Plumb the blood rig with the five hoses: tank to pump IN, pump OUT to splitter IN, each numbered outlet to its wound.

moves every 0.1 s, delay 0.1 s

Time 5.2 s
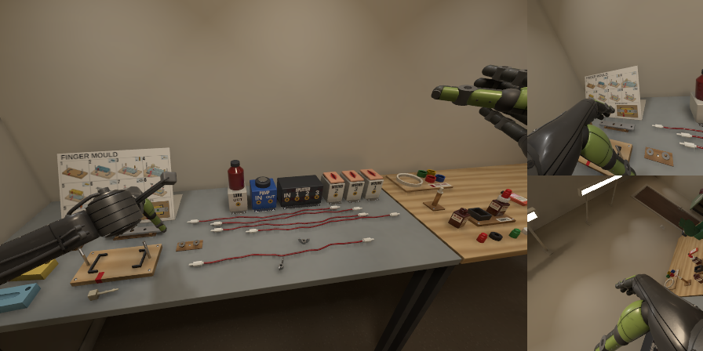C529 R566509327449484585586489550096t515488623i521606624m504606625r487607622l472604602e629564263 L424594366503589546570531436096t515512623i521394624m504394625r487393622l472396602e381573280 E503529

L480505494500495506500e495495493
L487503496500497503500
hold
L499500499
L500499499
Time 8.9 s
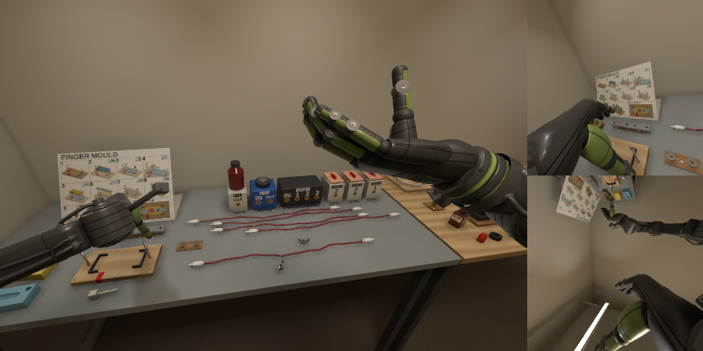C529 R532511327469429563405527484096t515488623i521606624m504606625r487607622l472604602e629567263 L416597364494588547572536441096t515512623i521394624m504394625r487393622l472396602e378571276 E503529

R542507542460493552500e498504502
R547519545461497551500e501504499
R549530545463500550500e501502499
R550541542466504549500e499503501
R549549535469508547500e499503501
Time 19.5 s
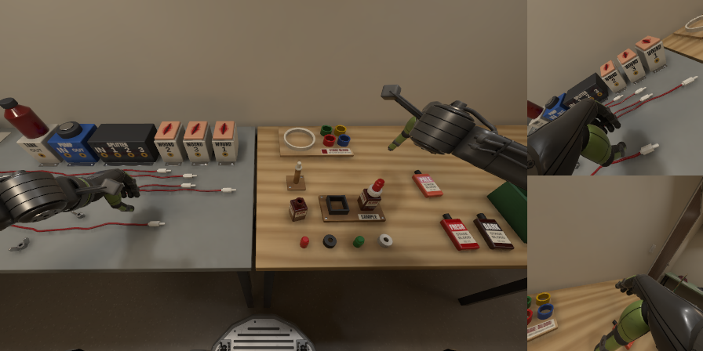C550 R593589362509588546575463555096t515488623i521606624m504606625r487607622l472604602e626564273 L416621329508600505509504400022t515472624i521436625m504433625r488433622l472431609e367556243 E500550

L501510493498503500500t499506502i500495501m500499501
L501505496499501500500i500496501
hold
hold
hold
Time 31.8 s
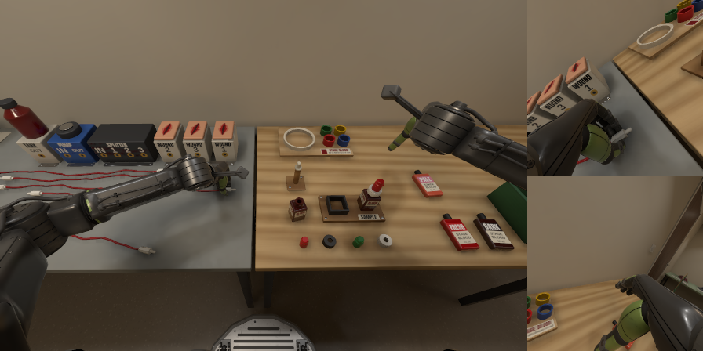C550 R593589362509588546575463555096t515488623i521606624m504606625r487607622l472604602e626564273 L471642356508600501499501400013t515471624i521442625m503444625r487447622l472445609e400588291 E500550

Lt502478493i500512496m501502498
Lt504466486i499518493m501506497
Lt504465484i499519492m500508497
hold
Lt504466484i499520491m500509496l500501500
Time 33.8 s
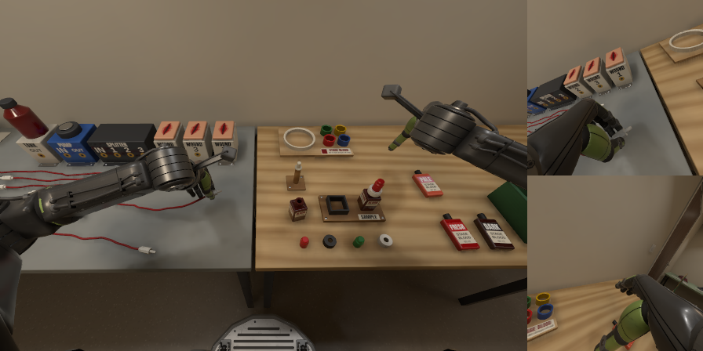C550 R593589362509588546575463555096t515488623i521606624m504606625r487607622l472604602e626564273 L464621335519598496539488409008t516466624i522442627m502443626r486449623l472450609e393582288 E500550

L494491482495483497500
L497495490495482496500
L501498499496482496500
L506501508496483496500e512497513
L510503514495483496500e515488519
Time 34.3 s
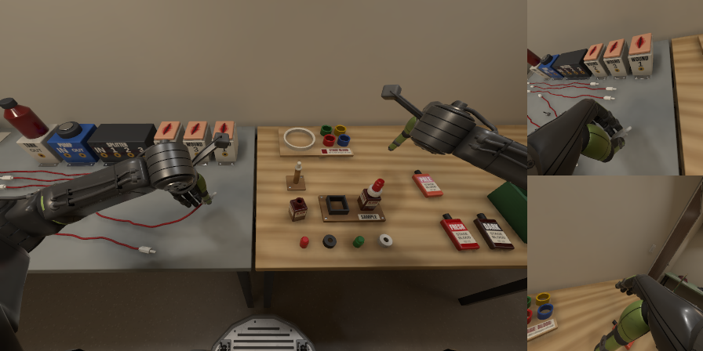C550 R593589362509588546575463555096t515488623i521606624m504606625r487607622l472604602e626564273 L464619332527596495563479426008t516466624i522442627m502443626r486449623l472450609e395584289 E500550

L511503518495482496500e518486521
L512504519496482496500e517487519
L512504519496483496500e518490517
L510504519496482496500e518491515
L507506518496482496500e517496512
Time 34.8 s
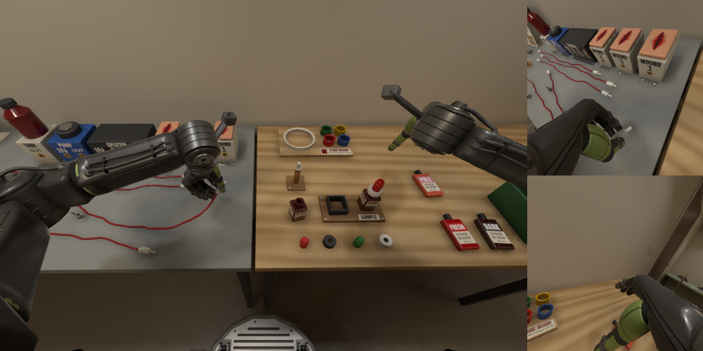C550 R593589362509588546575463555096t515488623i521606624m504606625r487607622l472604602e626564273 L470621342536593497582468453008t516466624i522442627m502443626r486449623l472450609e403577299 E500550

L503507517496483496500
L497510516496483496500
L492511514496483496500
L489512512497486496500
L488512510498489497500
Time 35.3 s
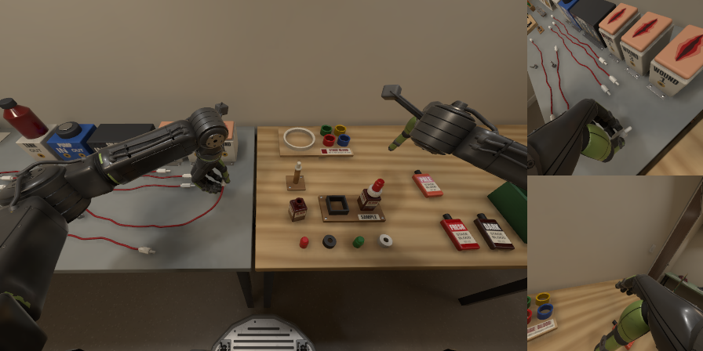C550 R593589362509588546575463555096t515488623i521606624m504606625r487607622l472604602e626564272 L470627351542591503590458484008t516466624i522442627m502443626r486449623l472450609e410578303 E500550

L490508508499492499500
L494505505499496499500
L497502502
hold
hold
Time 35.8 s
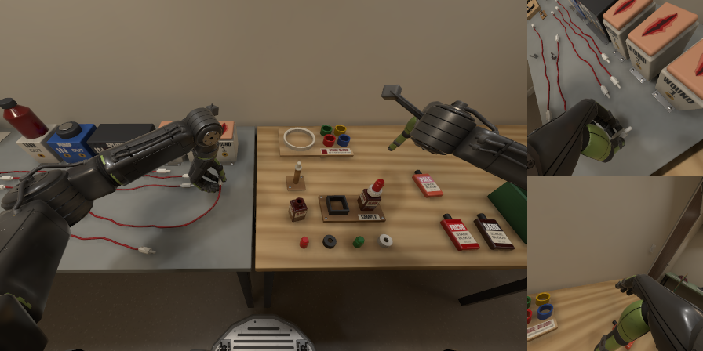C550 R593589362509588546575463555096t515488623i521606624m504606625r487607622l472604602e626564272 L467630355544590505590456494008t516466624i522442627m502443626r486449623l472450609e410580302 E500550

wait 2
L499500506
L498502514
L497504524500499500500
L497506532
L497505533
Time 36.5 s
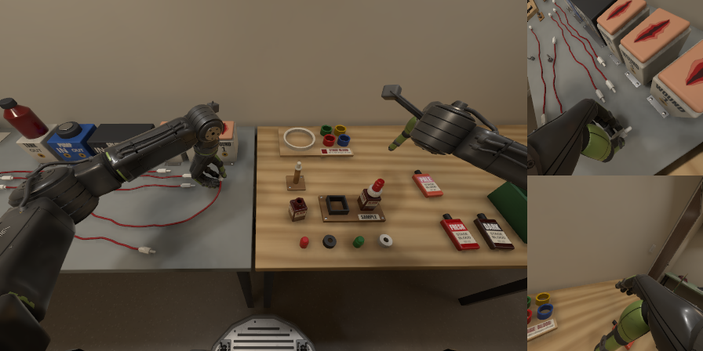C550 R593589362509588546575463555096t515488623i521606624m504606625r487607622l472604602e626564273 L467632361544590505590456494008t516466624i522442627m502443626r486449623l472450609e413580304 E500550

L498503531e522492511
L498501525
L499499519
L499499513
L499499509
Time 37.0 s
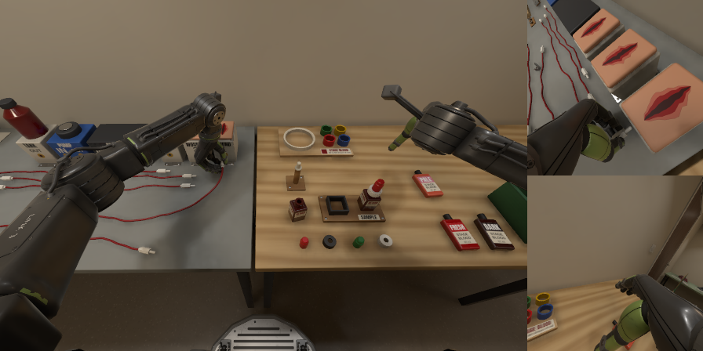C550 R593589361509588546575463555096t515488623i521606624m504606625r487607622l472604602e626564272 L466634377544590504590456495008t516466624i522442627m502443626r486449623l472450609e424577309 E500550

L499499505
L499498503
L499498501501499500500
L499499500
hold
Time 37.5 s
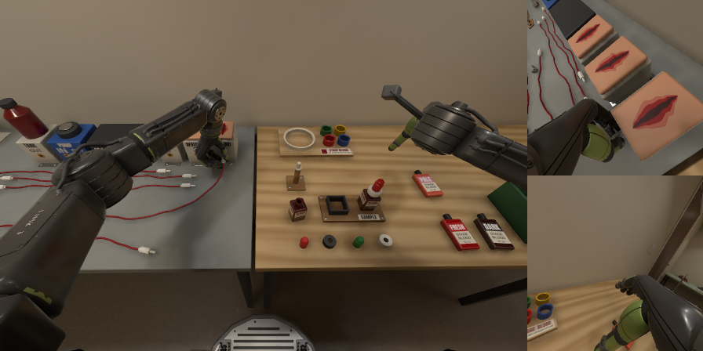C550 R593589361509588546575463555096t515488623i521606624m504606625r487607622l472604602e626564272 L466634380544590505590456495008t516466624i522442627m502443626r486449623l472450609e427576310 E500550

hold
L499499502500499500500t505459479i497528487m503515493l500501500
L500499504499498500500t506456475i497530485m503516492
L500499505499497500500t506455474m502517492r501504498
L500498507499497500500i497530485r503510495
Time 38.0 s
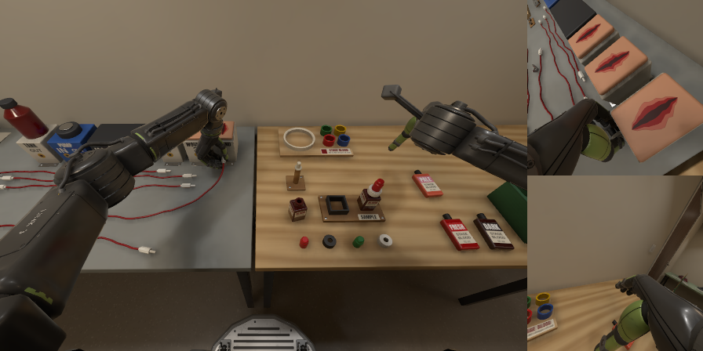C550 R593589362509588546575463555096t515488623i521606624m504606625r487607622l472604602e626564273 L466634381544590505590456496008t515466624i522443627m505443627r486448623l472451609e429576311 E500550

L501498507499497500500
L500498507499497500500
L500498508500497499500
L500498510500497499500
L500498512500497499500
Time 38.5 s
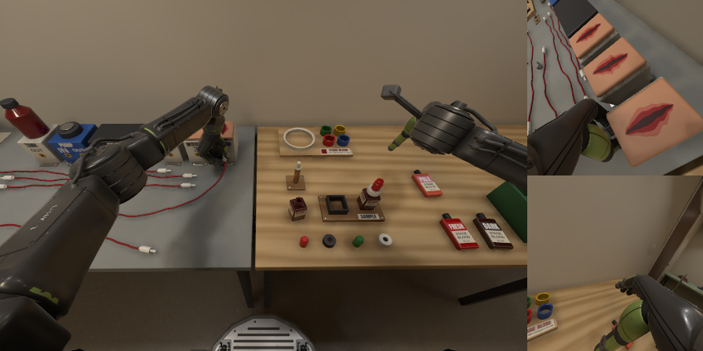C550 R593589362509588547575463555096t515488623i521606624m504606625r487607622l472604602e625564274 L466634383544590504590456502008t514466624i521443627m505443627r488450623l472451609e434575313 E500550

L501498513500497500500
L501498513500496500500
L502497513501497499500
hold
Lt510454474i498531485m500519490r501509495
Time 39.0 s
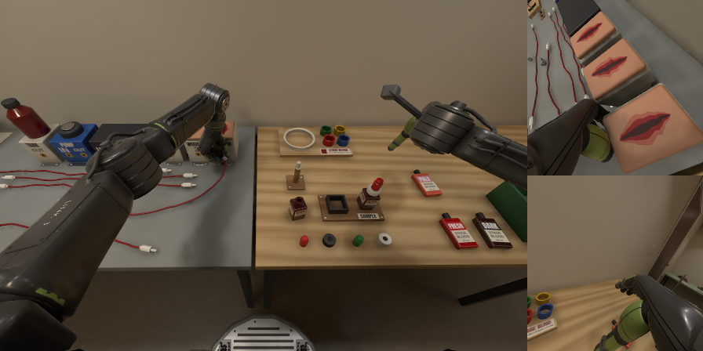C550 R593589363509588547575463555096t515488623i521606624m504606625r487607622l472604602e626564275 L466634386543590504590456509008t511465624i520443627m505442628r488449623l472451609e442572315 E500550

hold
hold
hold
L502498508503503499500
L501498502504506500500
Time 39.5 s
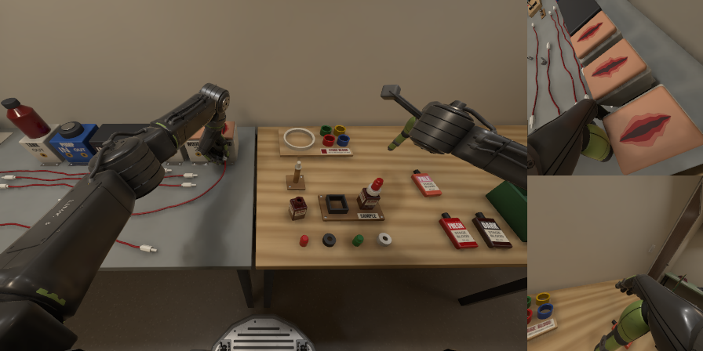C550 R593589363509588547575463555096t515488623i521606624m504606625r487607622l472604602e626564275 L466634386543590504589456510007t510465624i521443627m510442627r486448623l472451609e443572316 E500550

L501498497504507500500
L501499494504506500500
L501499494502504500500
hold
hold
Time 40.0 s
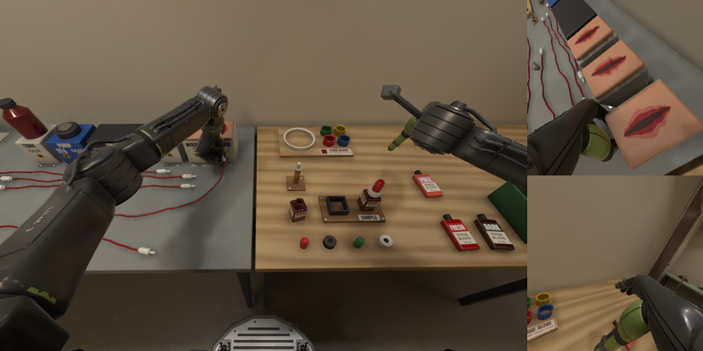C550 R593589362509588546575463555096t515488623i521606624m504606625r487607622l472604602e626564272 L466634383544590506590456500008t514466624i522443627m510442627r487450622l472451609e432575311 E500550

hold
L499498498500500500500 B500500500
hold
hold
hold
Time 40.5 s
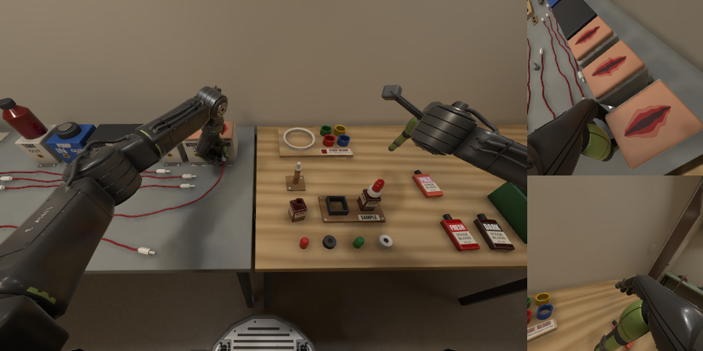C550 R593589361509588546575463555096t515488623i521606624m504606625r487607622l472604602e626564272 L466634383543590506590456500008t514466624i522443627m510442627r487450622l472451609e431575311 E500550

L499499498500500500500
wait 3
Lt507454474m495518491r502507497
L499499497t506458478i497527487m495516491r501504498l500498500
L500499495500501500500t503477491i498512494m494506495r500495499l499493501
L500499494499502499500t501501499i499496498m495493499r500489499l499482501
Lt501508500i500489499m497491498r500484500l500485500
Lt500509500i500492498m499492498r500486500l500491499
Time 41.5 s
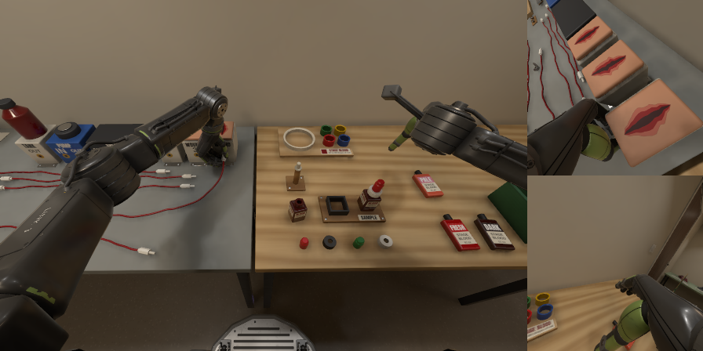C550 R593589361509588546575463555096t515488623i521606624m504606625r487607622l472604602e626564272 L466634382544590506590456499010t515465624i521440627m505440626r487446621l471444610e431575310 E500550

Lt499509501i500493499m499495499r500492500l501494499
L499499499t500503500i500499499m500499500r500498500
Lt500500501i500501500
Lt500498500
L499498499
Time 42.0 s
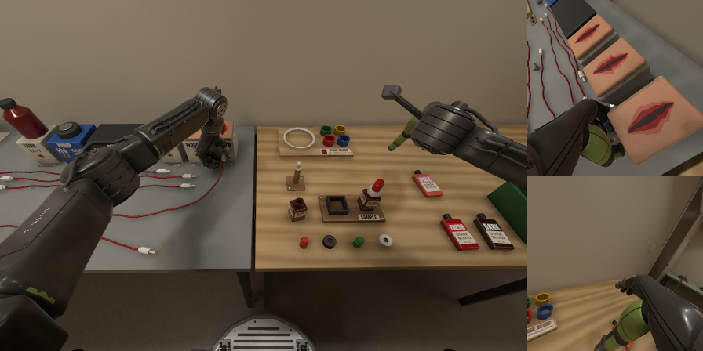C550 R593589361509588546575463555096t515488623i521606624m504606625r487607622l472604602e626564272 L466634382544590505590456499026t515474624i521433625m504433625r487433622l472431609e430576311 E500550

L498496498
L496493497
L494486494501500501500
L491479490
L490472484501502502500
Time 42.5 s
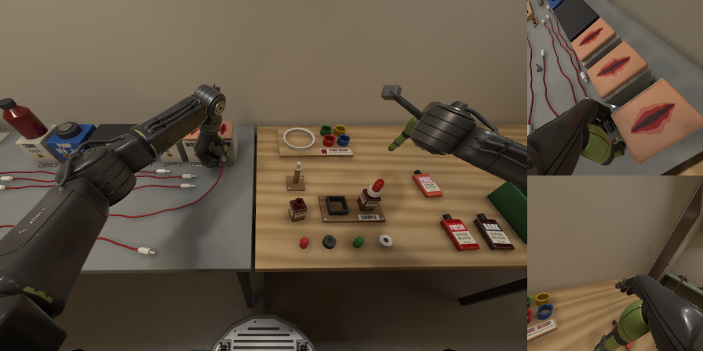C550 R593589361509588546575463555096t515488623i521606624m504606625r487607622l472604602e626564272 L465631381544590505590456499024t515473624i521434625m504433625r487433622l472431609e428575310 E500550

L491466478502503503500
L490464473504504505500
L489465470506506508500e472486492
L486467468506507509500e468475490
L483468465506507509500e469465490
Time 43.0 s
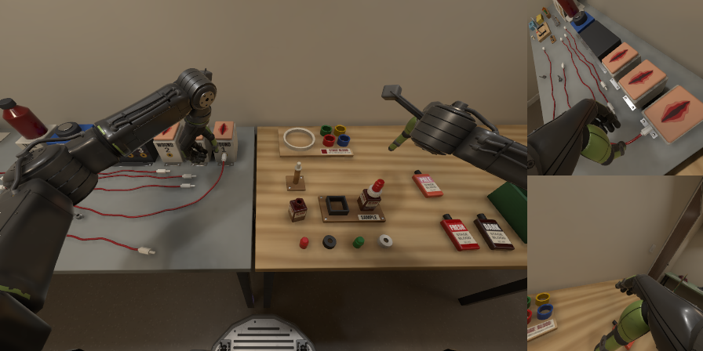C550 R593589361509588546575463555096t515488623i521606624m504606625r487607622l472604602e626564272 L460614369536593509593465490024t515473624i521434625m504433625r487433622l472431609e413570307 E500550

L481470464506508509500e470461487
Re499500502 L480471464506508509500e471459483
L481474467505506508500e476463483
L483478471503505506500e482471484
L488483479502504504500e487478487
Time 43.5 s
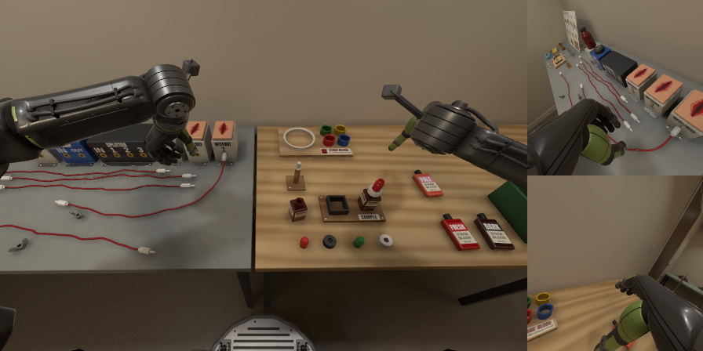C550 R593589362509588546575463555096t515488623i521606624m504606625r487607622l472604602e626564273 L449598351522596518595483474024t515473624i521434625m504433625r487433622l472431609e397550299 E500550

L492490487501502502500e493487492
L496494493e497492496
L499498497500500501500e500498500
L499499499
hold
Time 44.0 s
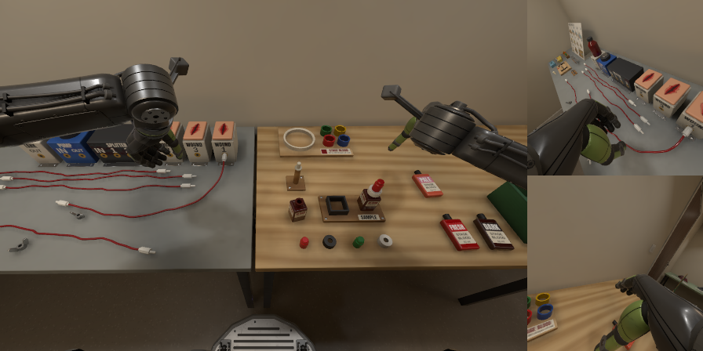C550 R593589362509588546575463555096t515488623i521606624m504606625r487607622l472604602e626564273 L446593345518597519595488470024t515473624i521434625m504433625r487433622l472431609e393544294 E500550

hold
B503504499
B510512497
B516520496
B516521496
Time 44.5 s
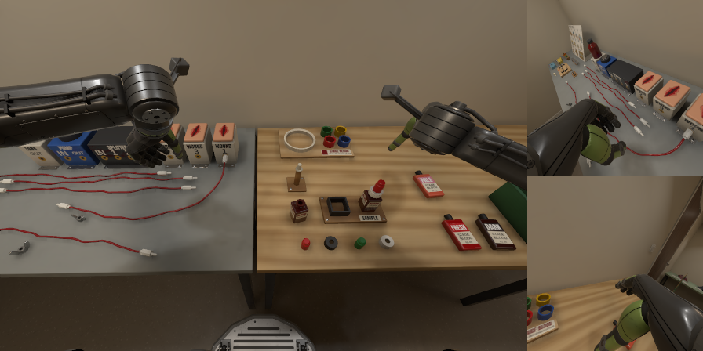C550 R593589362509588547575463555096t515488623i521606624m504606625r487607622l472604602e625564274 L445592346517597520595489470024t515473624i521434625m504433625r487433622l472431609e392544295 E500550

B509512498
hold
hold
hold
hold
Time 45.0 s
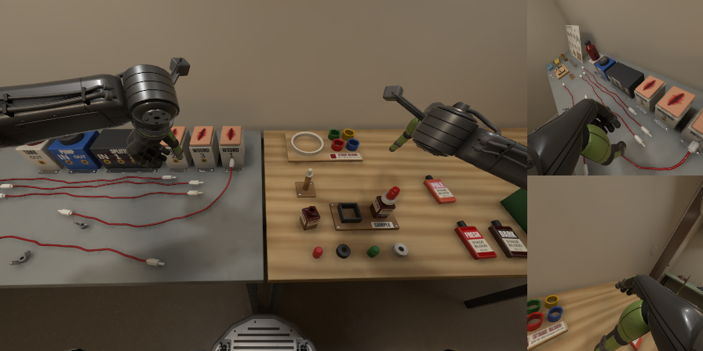C550 R594589361509588547575463555096t515488623i521606624m504606625r487607622l472604602e626563272 L446592345518596519595489470024t515473624i521434625m504433625r487433622l472431609e393543294 E500550

hold
hold
hold
hold
L502497497
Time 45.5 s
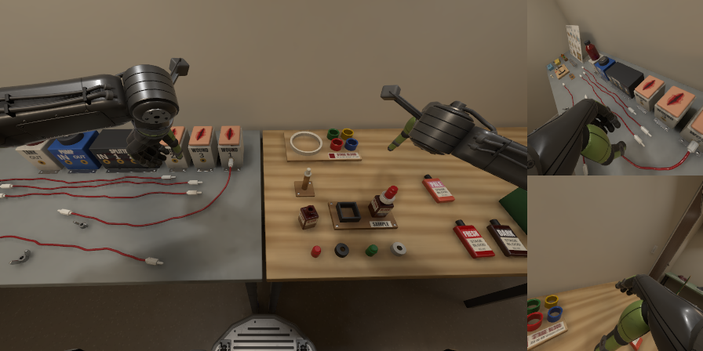C550 R593589362509588546575463555096t515488623i521606624m504606625r487607622l472604602e626564272 L446593345518597519595488470024t515473624i521434625m504433625r487433622l472431609e393544294 E500550

R501499498 L501498498
L500501500500501500500
L498503501500503500500
L498505501500506501500
L499508500500510502500
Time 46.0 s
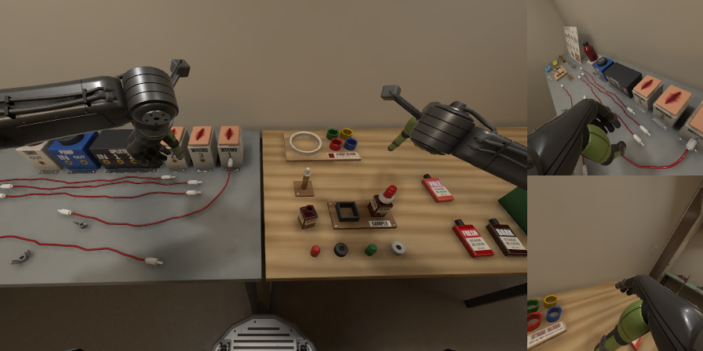C550 R593589362509588546575463555096t515488623i521606624m504606625r487607622l472604602e626564273 L445594346518597519594489467024t515473624i521434625m504433625r487433622l472431609e392544294 E500550

L499510501500514502500
L499512502500516502500
L499514503500517503500
L499514503501517503500
L499514503501517502500
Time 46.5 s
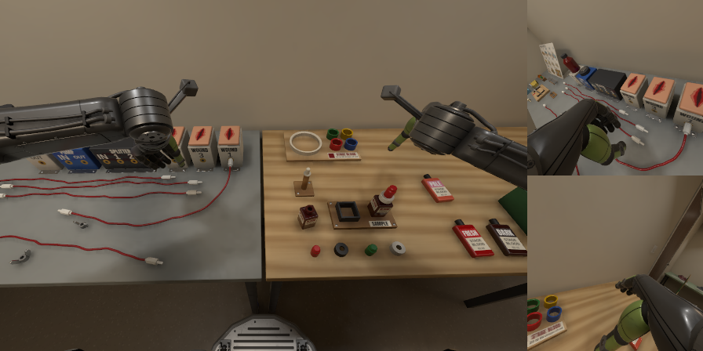C550 R593589362509588546575463555096t515488623i521606624m504606625r487607622l472604602e626564273 L445601347517598513581493442024t515473624i521434625m504433625r487433622l472431609e389547292 E500550

L499514503500517502500e492503492
L499513503500517503500
L499513503501517503500
L499514503501517503500
L499514502500517502500
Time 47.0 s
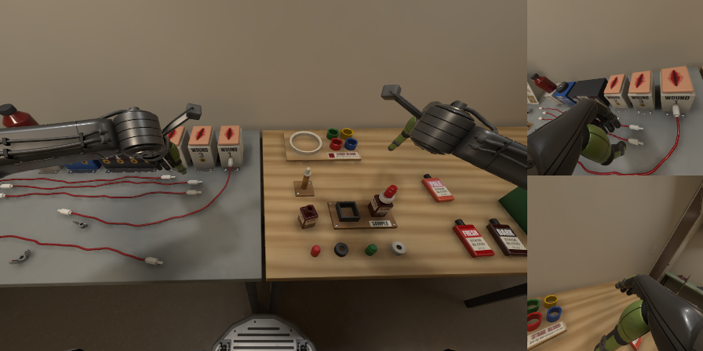C550 R593589362509588546575463555096t515488623i521606624m504606625r487607622l472604602e626564273 L445609350516598508558497419024t515473624i521434625m504433625r487433622l472431609e385550288 E500550

L499513503500517502500
L500514503500518503500
L500514503501518503500
L499513503501517502500e498502495
L499514503500517502500
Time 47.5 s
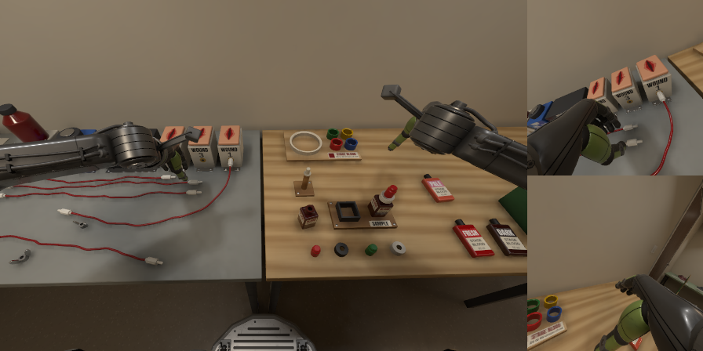C550 R593589362509588546575463555096t515488623i521606624m504606625r487607622l472604602e626564273 L445617352512599503528500404024t515473624i521434625m504433625r487433622l472431609e383553284 E500550

L499513503500516502500
L499514502500514502500
L500512503501511502500
L500510502501507501500
L500507501500504500500
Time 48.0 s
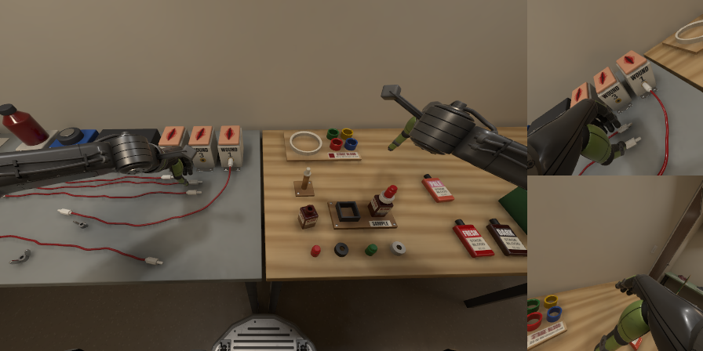C550 R593589362509588546575463555096t515488623i521606624m504606625r487607622l472604602e626564273 L444625354508600500503500400024t515473624i521434625m504433625r487433622l472431609e382555283 E500550

L499503500
L500500499
hold
hold
L499503499
L499509499
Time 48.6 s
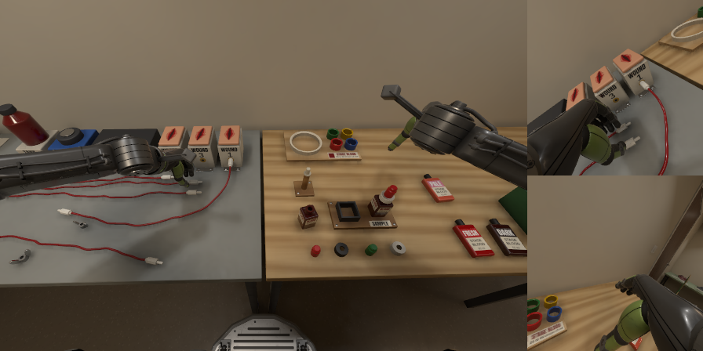C550 R593589362509588546575463555096t515488623i521606624m504606625r487607622l472604602e626564273 L444627354508600500500500400024t515473624i521434625m504433625r487433622l472431609e382556283 E500550

L499516498
L498521497
L498521497e503507503
L499518498
L500513498
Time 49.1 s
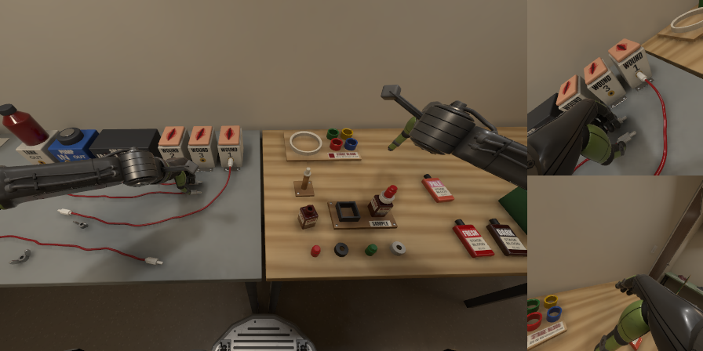C550 R593589362509588546575463555096t515488623i521606624m504606625r487607622l472604602e626564273 L444636353508600500500500400024t515473624i521434625m504433625r487433622l472431609e383560284 E500550

L500508498
hold
hold
hold
L499501500t500495500i500504500m500505500r500505500l500505500
L499503500500501500500
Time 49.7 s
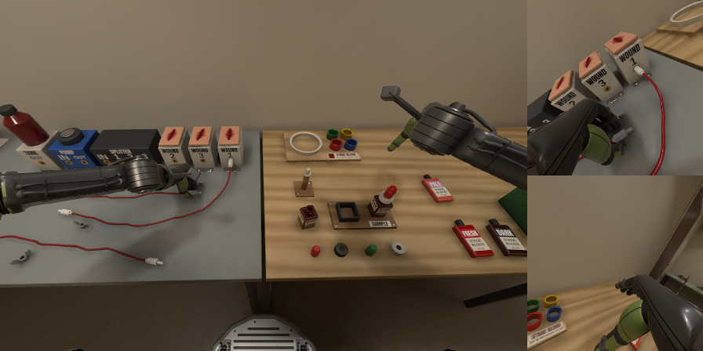C550 R593589362509588546575463555096t515488623i521606624m504606625r487607622l472604602e626564273 L444640353508600500500500400024t515473624i521434625m504433625r487433622l472431609e383562284 E500550

L500505500m500505500r500505500l500505500
L500506499t500496500i500504500m500505500r500505500l500505500
Lt500496500i500504500m500504500r500505500l500505500
Lt500501500m500503501r500505500l500505500
Lt500499499i500501500m500499500r500504500l500504500
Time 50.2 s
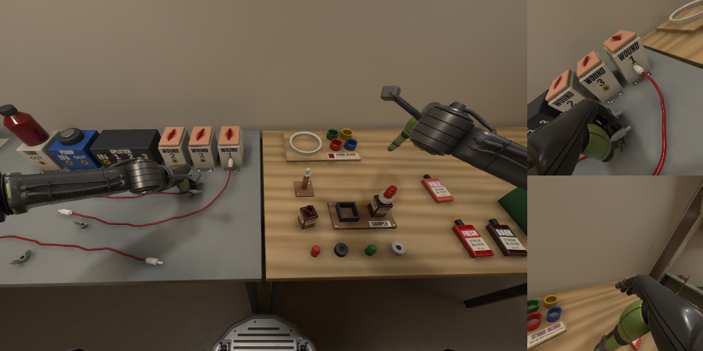C550 R593589362509588546575463555096t515488623i521606624m504606625r487607622l472604602e626564273 L444642354508600500499500400013t515468625i521439625m504441625r487441622l472439609e384563285 E500550

Lt501486495i499506498m500502499
Lt503471489i499512496m500505498
Lt504464483i499517493m500509497
Lt504467484i499518492
Li499520492m501511496r500501500
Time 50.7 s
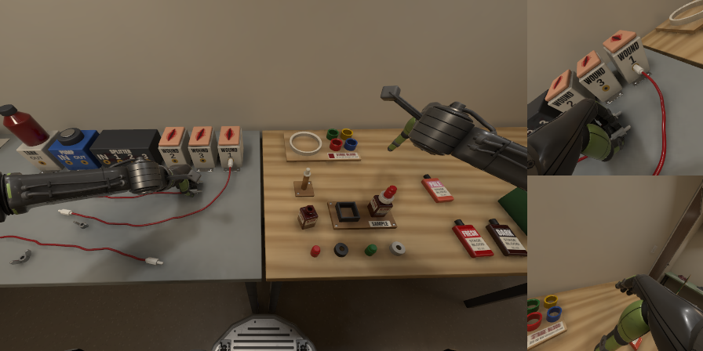C550 R593590362509588546575463555096t515488623i521606624m504606625r487607622l472604602e626564273 L444642354508600500499501400009t516464624i521440625m504440624r487445622l472443609e384563285 E500550

Lt503469485i499520491
Li500521491
hold
hold
L500497497
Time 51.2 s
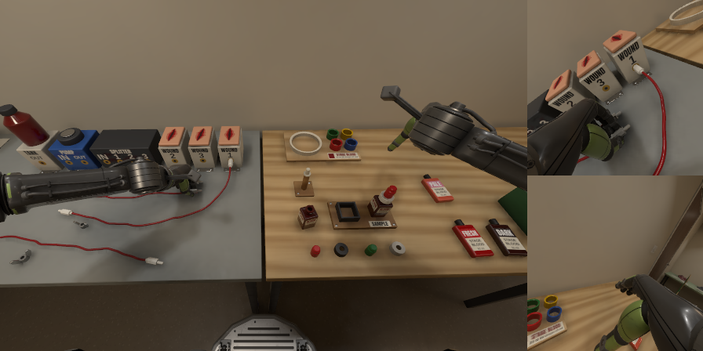C550 R593590362509588546575463555096t515488623i521606624m504606625r487607622l472604602e626564273 L444642354508600500499501400008t516463623i519439625m504441624r487445622l472443609e384563285 E500550

L500490497
L498478498500500500500
L495468497
L489463493
L482461490500499500500e485481480
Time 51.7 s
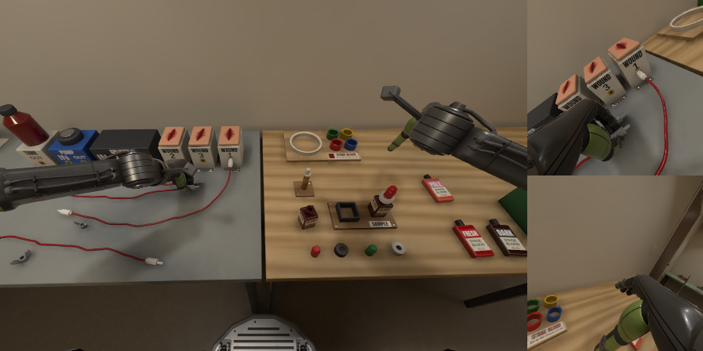C550 R593590362509588546575463555096t515488623i521606624m504606625r487607622l472604602e626564273 L443634353508600500499500400008t516463623i519439625m504441625r487445622l472443609e382559282 E500550

Re499502501 L474463486499497499500e483482472
L468466483499495498500
L465467482498492498500t502470485
L465467481497490498500
L465466481497489497500
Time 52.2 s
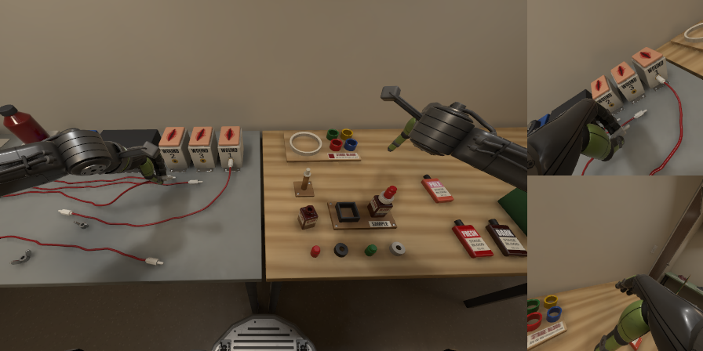C550 R593590362509588546575463555096t515488623i521606624m504606625r487607622l472604602e626564273 L428615346510599499507499400008t516463623i519439625m504441625r487445622l472443609e372552266 E500550

L465466481497489497500
L465467481497488497500
L465467482497488497500
L465467482496488497500
L466468482496488497500t501470486m500512494
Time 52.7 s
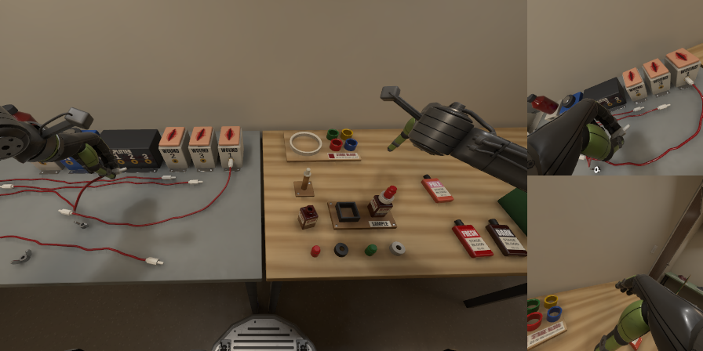C550 R593590362509588546575463555096t515488623i521606624m504606625r487607622l472604602e626565273 L409597335516599497529492405008t515463623i519439625m504441625r487445622l472443609e368552247 E500550

L472472482497488498500
L481477483497488498500
L498488485496488497500
L515499487496488497500
L531509488497488497500
